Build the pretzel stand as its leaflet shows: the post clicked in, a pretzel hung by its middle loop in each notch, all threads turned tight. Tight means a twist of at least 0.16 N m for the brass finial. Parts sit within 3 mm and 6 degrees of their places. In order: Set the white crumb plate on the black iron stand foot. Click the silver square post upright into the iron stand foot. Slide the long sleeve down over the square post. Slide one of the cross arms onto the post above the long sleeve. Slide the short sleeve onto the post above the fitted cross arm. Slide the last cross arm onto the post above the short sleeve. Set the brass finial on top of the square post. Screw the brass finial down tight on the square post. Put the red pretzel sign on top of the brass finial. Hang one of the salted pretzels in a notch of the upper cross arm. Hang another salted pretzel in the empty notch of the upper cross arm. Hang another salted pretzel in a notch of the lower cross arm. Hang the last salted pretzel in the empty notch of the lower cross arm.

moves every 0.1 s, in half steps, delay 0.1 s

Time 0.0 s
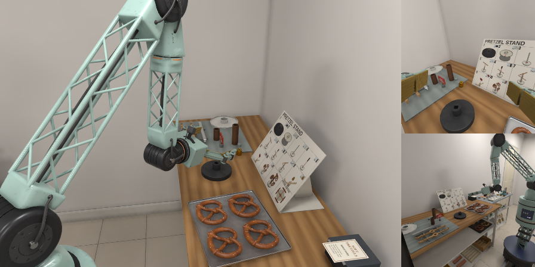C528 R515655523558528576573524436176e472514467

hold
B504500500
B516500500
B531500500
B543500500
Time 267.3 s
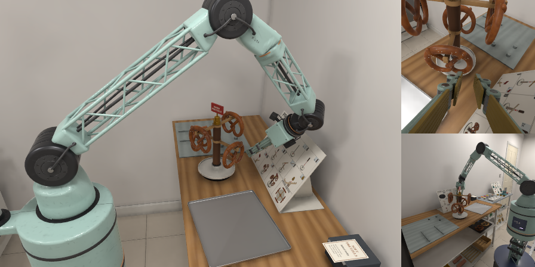C528 R556674533453573551574501567029e517526473

R473520529506498498500
R476518526
R478516520
R482512519
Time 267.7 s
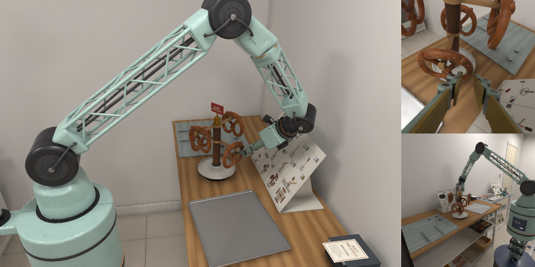C528 R550678539454572552574499568029e517526476

R490508511
R497502503
hold
R500500500500500500471
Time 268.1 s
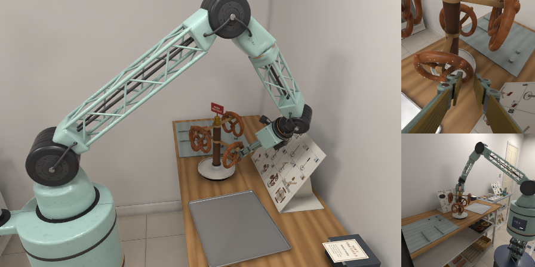C528 R549679540454572552574499568029e517526478

R500500500
hold
hold
hold
hold
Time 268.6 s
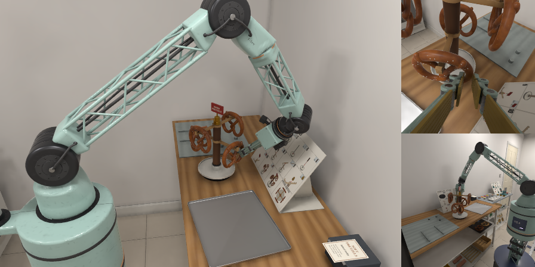C528 R549679540454572552574499568019e517526478

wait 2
R502498499502500499500
R504498498
R504498498502500499500
R502498499502498499500
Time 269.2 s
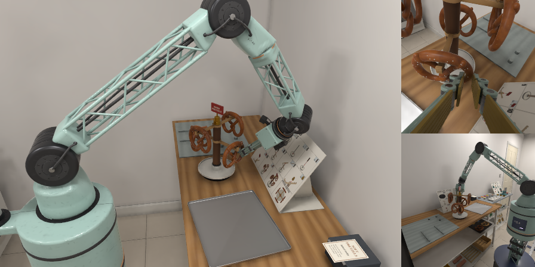C528 R549679540454572552574498568019e517526477

R501500497
R502504499
R500504500
hold
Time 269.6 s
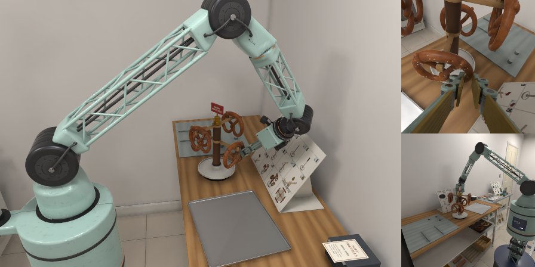C528 R550679540454572553573497568019e517527477

hold
hold
R500500500500500500510
hold
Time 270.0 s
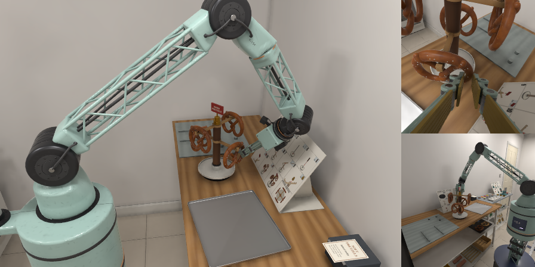C528 R550679540454572553573497568019e517527477

hold
hold
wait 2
R509492490
R517484479
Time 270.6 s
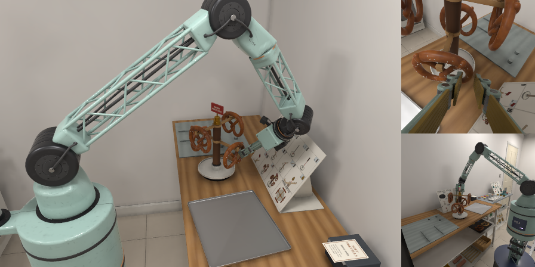C528 R550679540454572553573497568029e517526476

R524478474
R526476474
R527466471
R525456472500500500540
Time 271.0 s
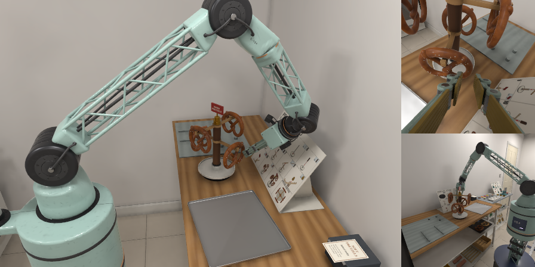C528 R555674534454572553573497568029e517525472

R519448479500500500540
R516442482500500500540
R514436483500500500540
R513438486501500502535
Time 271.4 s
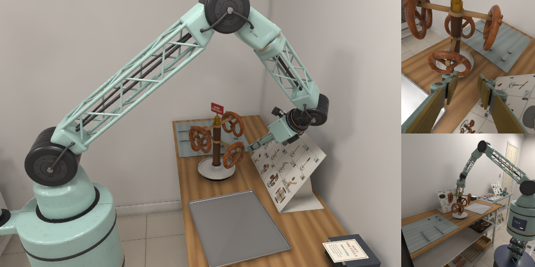C528 R559662529455572553573496568063e513519468

R508460492
R504488498501498502500
hold
hold
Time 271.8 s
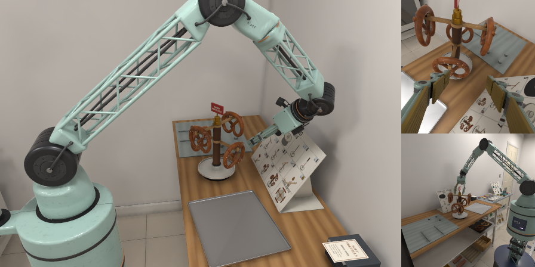C528 R561655528455572553573496568090e512517467

R487484501499492498460
R476468504499484494460
R465456504498478490460
R460450502497472488500
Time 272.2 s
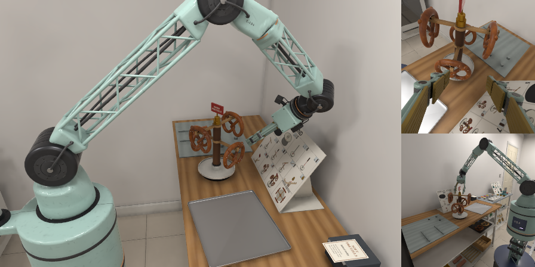C528 R557651528453573549567494574086e507512469

R455440502497468488460
R451436502497464488463
R447436499498462490500
R445438500496462491500
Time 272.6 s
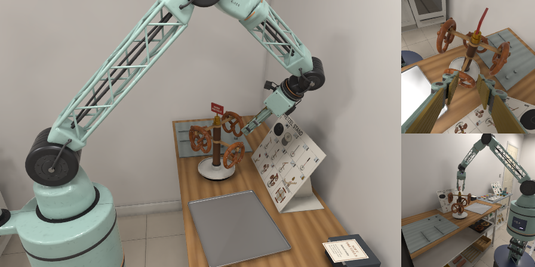C528 R547638528451579537548489587033e495501473

R447440499496462491500
R446442501496462491500
R448446501495460493500
R447450503493460494500
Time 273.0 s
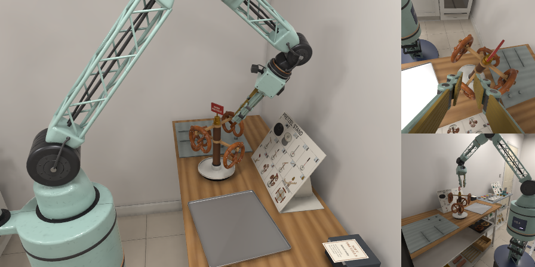C528 R535625528450584522521488597029e481491477

R449454507493462494500
R447458508493462494500
R450464511494460496500
R451470517495460498500
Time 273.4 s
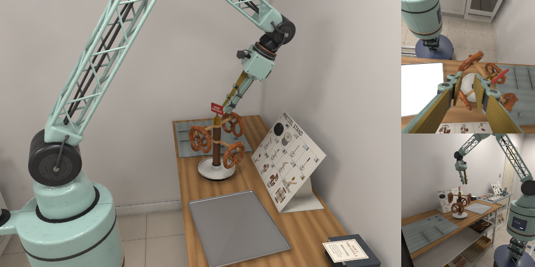C528 R524616529452588504493491599029e469485483

R450476520493462499500
R451484523493462499500
R451490528493462499500
R453496531493462499500
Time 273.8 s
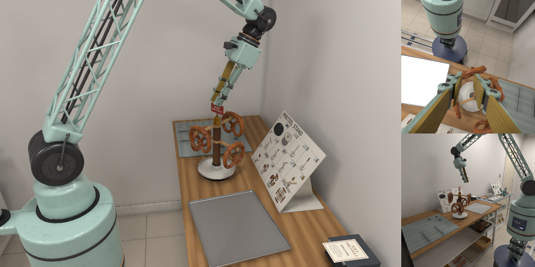C528 R514611534456589487464495593029e460482490

R452502536496462500500
R453508538496462500500
R454514539496462500500
R455518541494462502500
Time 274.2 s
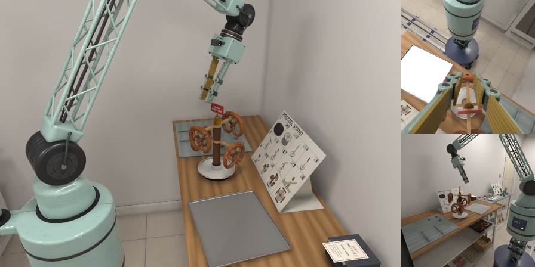C528 R503612542463589472439500579029e453482500

R456522541494464502500
R457526542496464502500
R455530541496464502500
R455534541496464502500
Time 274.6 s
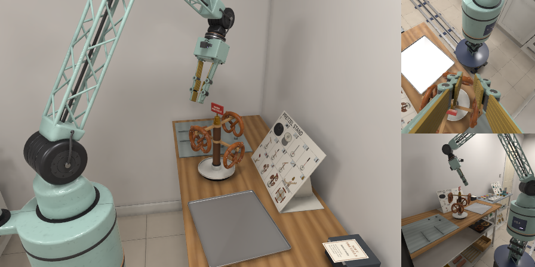C528 R494617551472587459419502558029e448485511

R457538542498462501500
R458538540498462501500
R459540537496464502500
R463544536496464502500
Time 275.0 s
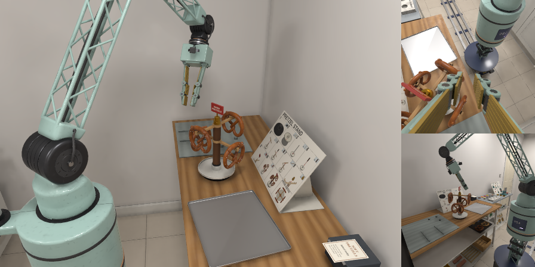C528 R484625560485585449405503533029e441489523

R465546535496464502500
R466546532497464499500
R467550529497462499500
R470552526496462500500
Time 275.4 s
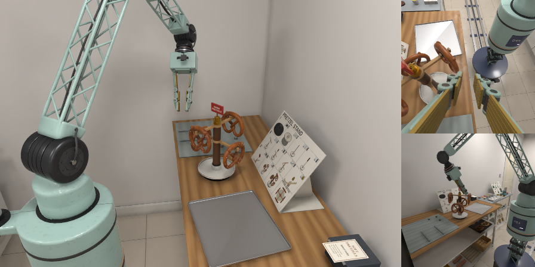C528 R477635567499582443400503505029e434493534

R475552524496464500500
R481554521496464500500
R486554517496462500500
R491556515495462498500
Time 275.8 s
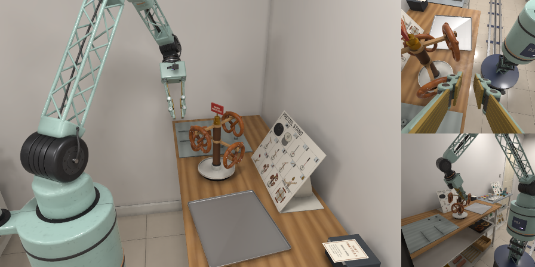C528 R472647572516579441403502477029e427499544

R498558510494462496500
R506560508496462495500
R515562504496464495500
R520562502495464493500
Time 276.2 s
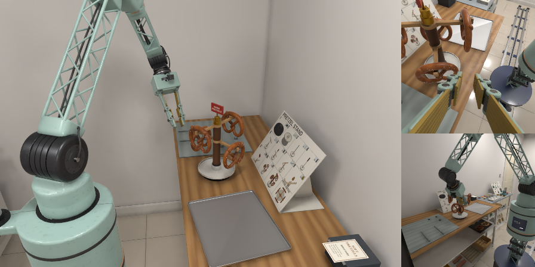C528 R472660574534575443413502451029e422505553

R523564499495462493500
R523558497496466495500
R516536497499478498500
hold
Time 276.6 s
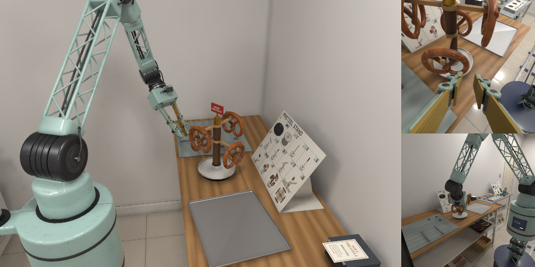C528 R477674574549571449428501431029e420511560

R499498498
hold
hold
hold
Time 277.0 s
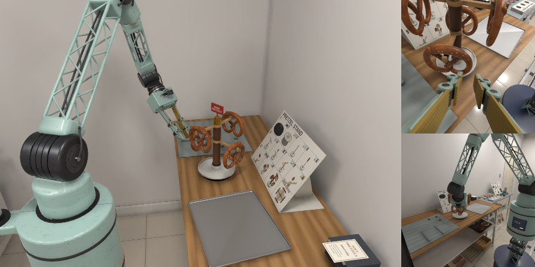C528 R477674574550571451429502429029e420510559

hold
R502498499
hold
hold
hold
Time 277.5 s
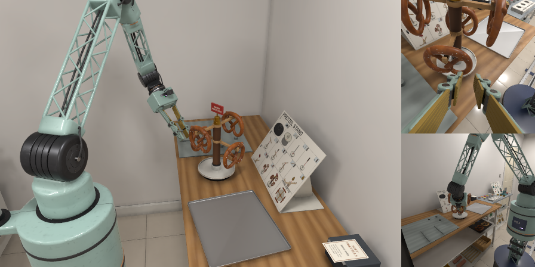C528 R477674574550572451429502429029e420510559

R512510488501500497500
R524520479
R528524475
R523518477
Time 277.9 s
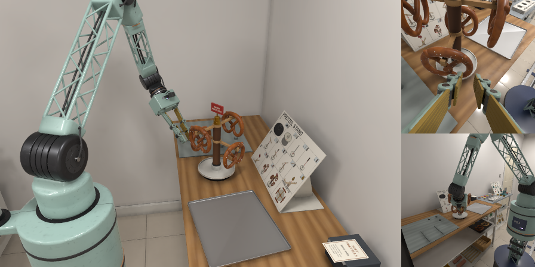C528 R481677570551571451429503430029e423512559

R520516481502500499500
R515514485
R509508492
R503502497
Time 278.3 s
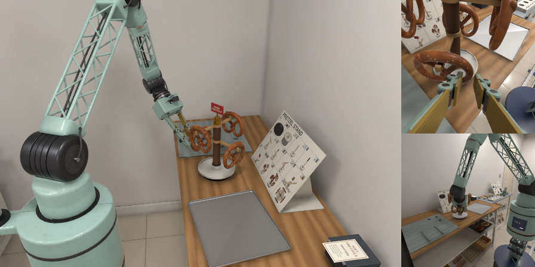C528 R485680567551571452429503430029e426513559

hold
R500500500500500500471
hold
hold
hold
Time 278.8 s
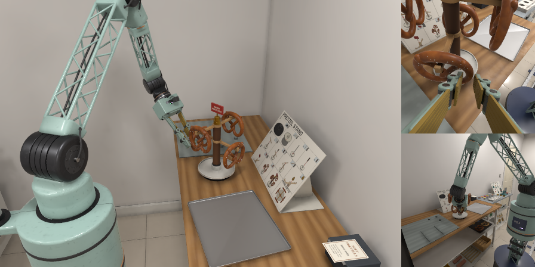C528 R485680567551571452429503430021e426513559

hold
hold
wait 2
R498498501496500502500
R496496502493502505500
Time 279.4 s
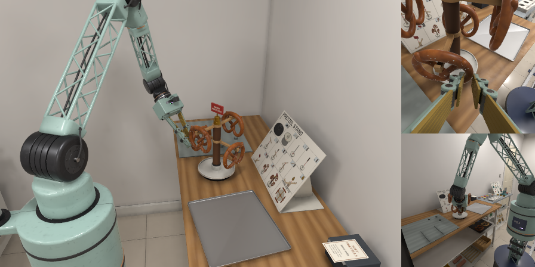C528 R485680567551571452429503430019e426513559

R499496503492504506500
R499498503492502506500
hold
R500502500499500498500
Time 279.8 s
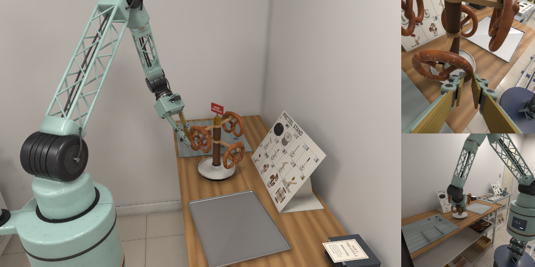C528 R484679567547571447428495431019e428515561

hold
hold
hold
R500500500500500500510
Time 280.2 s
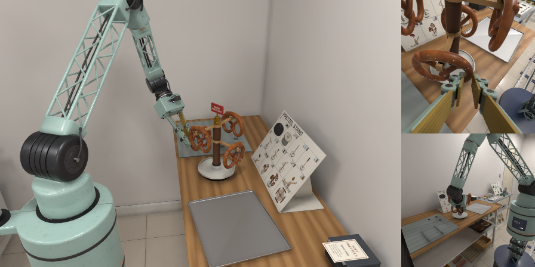C528 R484679567547570447428496431019e427515561

hold
hold
hold
hold
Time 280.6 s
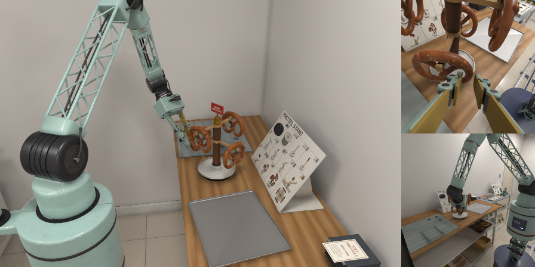C528 R484679567547570447428496431029e427515561

hold
R491494510
R483488521
R474480526
R475478528
R473472529
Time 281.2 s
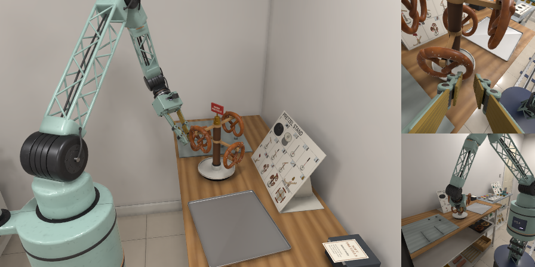C528 R480676571547570447428496431029e423514561

R472466532500500500540
R470460532500500500540
R470456532498500501540
R470450532498502501540
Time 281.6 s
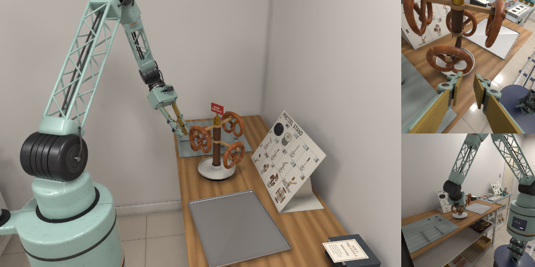C528 R474668578548570447428497430033e417510559

R473450529500502500540
R484470518500500500537
hold
hold
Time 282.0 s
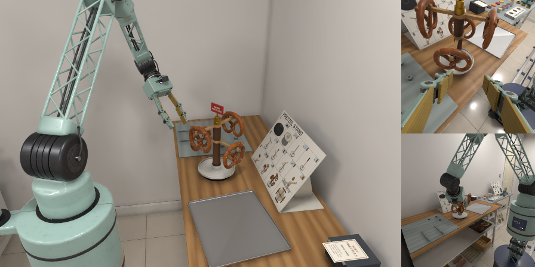C528 R469660583547571447428496430089e414507557

R502500499
hold
R500500500
hold
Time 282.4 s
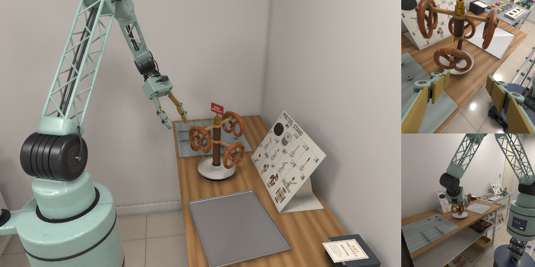C528 R469660583547570447428496431091e414507558

hold
hold
hold
hold
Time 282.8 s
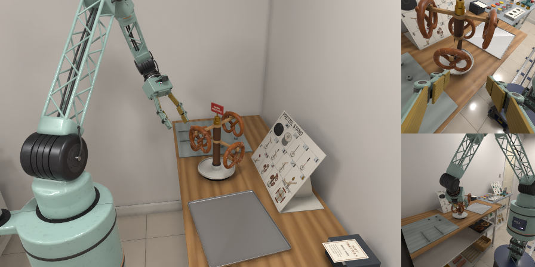C528 R469660583547570447428496431091e414507558

hold
hold
hold
hold
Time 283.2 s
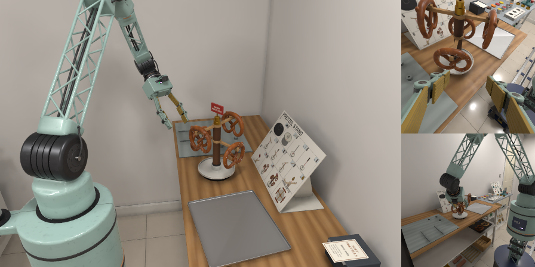C528 R469660583547570447428496431091e414507558

done
